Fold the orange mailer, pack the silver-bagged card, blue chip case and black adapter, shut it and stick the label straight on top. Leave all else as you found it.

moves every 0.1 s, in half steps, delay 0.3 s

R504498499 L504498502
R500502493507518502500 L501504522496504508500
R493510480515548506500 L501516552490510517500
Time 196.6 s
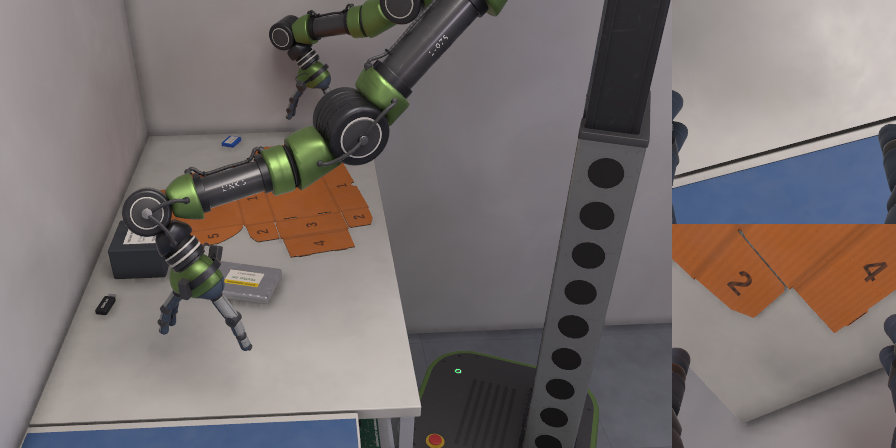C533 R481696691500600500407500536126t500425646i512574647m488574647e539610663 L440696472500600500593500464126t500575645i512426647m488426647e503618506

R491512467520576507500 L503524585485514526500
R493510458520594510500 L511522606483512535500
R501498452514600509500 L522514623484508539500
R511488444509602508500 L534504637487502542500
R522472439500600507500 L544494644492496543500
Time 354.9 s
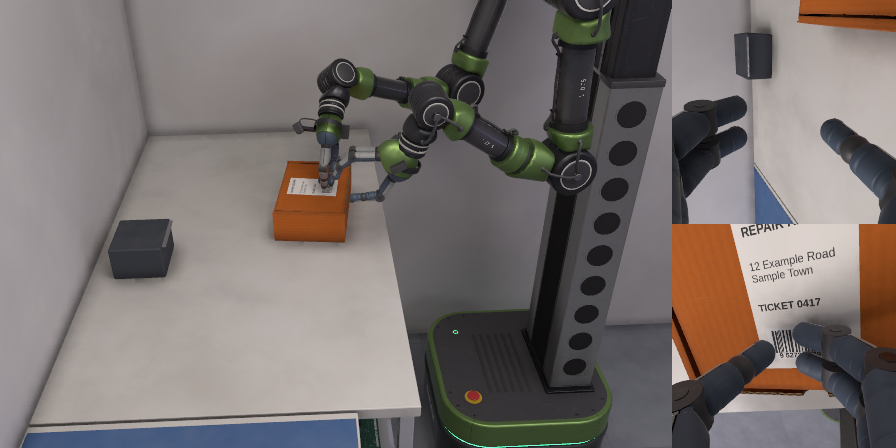C533 R490699605491597477515524596012t500485646i512514647m488515647e573669669 L502676560414550507550586496050t500534646i512467646m488467646e615673573

R503490500
R505470506t500495500i500506501m500507501
R516454538t500487500i500516501m500517501
R527444577t500482500i500519500m500520500
R540444607m500515500
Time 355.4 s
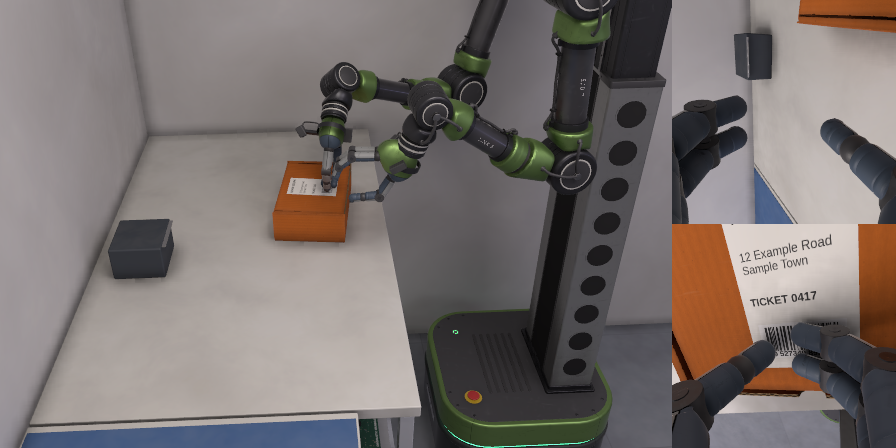C533 R491700605491597477515524596011t500485646i512514646m488513646e575669670 L501676560414550507550586496050t500534646i512467646m488467646e615673573

R545444621m500507500
R546444625i500503500
R546446625
R546446625t500499500
R546446625502498499500
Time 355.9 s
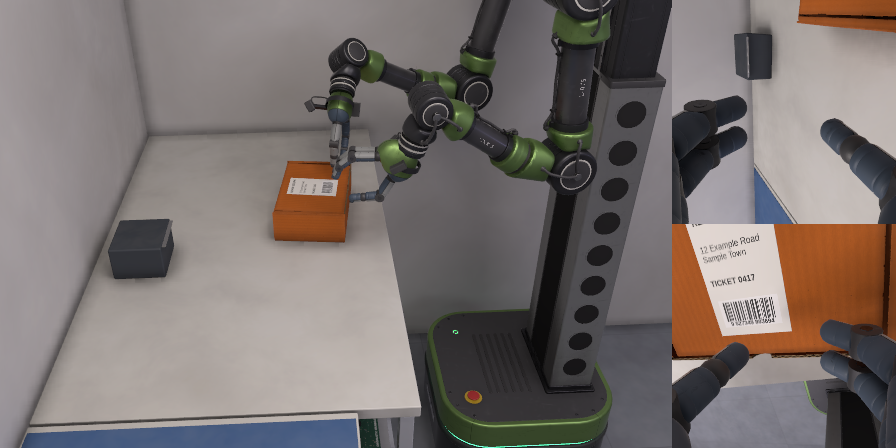C533 R496690622491597477515525596048t500467646i512533646m488532647e580671675 L501676560414550507550586496050t500534646i512467646m488467646e615673573

R546446625
R545448621
R534462589
hold
hold
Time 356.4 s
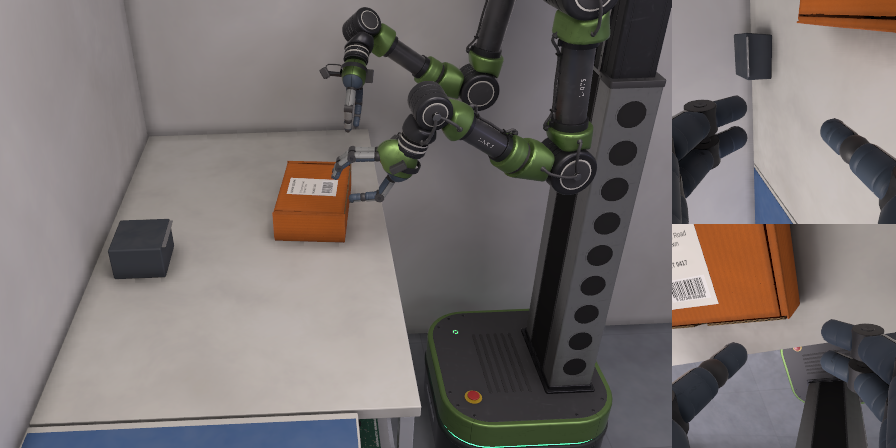C533 R505679646491597476514525596050t500466646i512533647m488533647e587673680 L501676560414550507550586496050t500534646i512467646m488467646e615673573

hold
hold
hold
hold
hold
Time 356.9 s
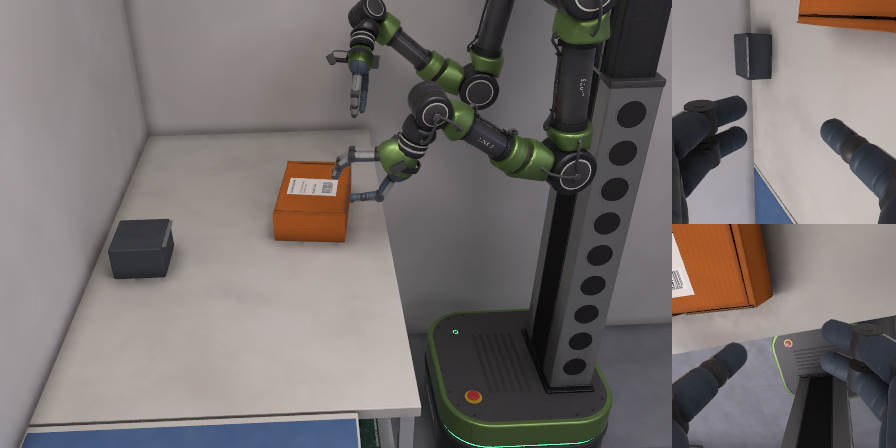C533 R508676655491597477514524596050t500466646i512533647m488533647e588673682 L501676560414550507550586496050t500534646i512467646m488467646e615673573

L503498500
L503498500
hold
L503498500
hold
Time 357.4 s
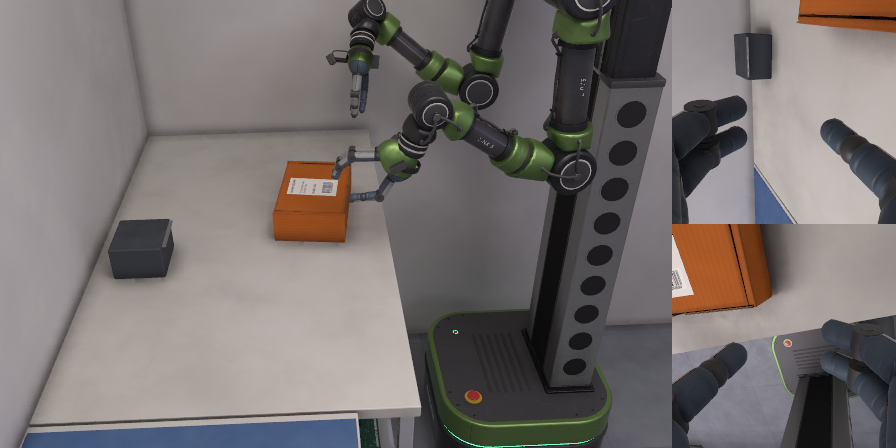C533 R508676655491597477514524596050t500466646i512533647m488533647e588673682 L501676560414550507550586496050t500534646i512467646m488467646e615673573

hold
hold
hold
hold
hold
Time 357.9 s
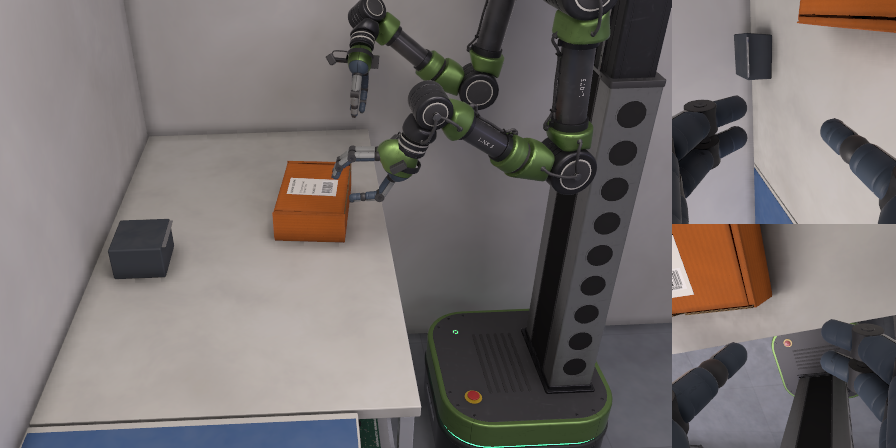C533 R508676655491597477514524596050t500466646i512533647m488533647e588673682 L501676560414550507550586496050t500534646i512467646m488467646e615673573

done
